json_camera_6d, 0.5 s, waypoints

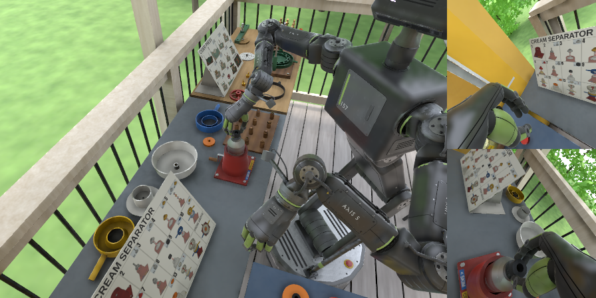R 52 -67 1098, 2 70 72, -91 30 -28, 25, tips 14 27 124, 24 66 126, 6 67 125, -10 43 56, -22 42 51. L 82 220 676, -3 72 70, 79 -41 46, 17, tips 15 -31 124, 24 -63 125, 6 -63 125, -10 -40 66, -21 -39 60. Base. Camera 964, -1 -69 -72
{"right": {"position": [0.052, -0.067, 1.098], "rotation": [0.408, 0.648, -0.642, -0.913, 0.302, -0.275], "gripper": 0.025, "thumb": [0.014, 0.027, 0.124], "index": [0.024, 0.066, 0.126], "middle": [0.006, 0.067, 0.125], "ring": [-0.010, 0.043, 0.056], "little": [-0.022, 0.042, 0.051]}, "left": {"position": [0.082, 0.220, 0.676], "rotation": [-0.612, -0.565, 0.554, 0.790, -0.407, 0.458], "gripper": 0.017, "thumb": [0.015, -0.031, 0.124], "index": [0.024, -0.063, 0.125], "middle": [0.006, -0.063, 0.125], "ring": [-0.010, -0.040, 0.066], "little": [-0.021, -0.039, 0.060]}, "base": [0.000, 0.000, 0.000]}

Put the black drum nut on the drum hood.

{"right": {"position": [0.051, -0.066, 1.100], "rotation": [-0.370, 0.670, -0.644, -0.929, -0.260, 0.264], "gripper": 0.024, "thumb": [0.014, 0.026, 0.124], "index": [0.024, 0.067, 0.126], "middle": [0.006, 0.068, 0.125], "ring": [-0.010, 0.042, 0.056], "little": [-0.021, 0.041, 0.051]}, "left": {"position": [0.082, 0.221, 0.676], "rotation": [-0.612, -0.565, 0.553, 0.790, -0.408, 0.458], "gripper": 0.017, "thumb": [0.015, -0.031, 0.125], "index": [0.023, -0.062, 0.125], "middle": [0.006, -0.063, 0.125], "ring": [-0.010, -0.040, 0.066], "little": [-0.021, -0.039, 0.060]}, "base": [0.000, 0.000, 0.000]}
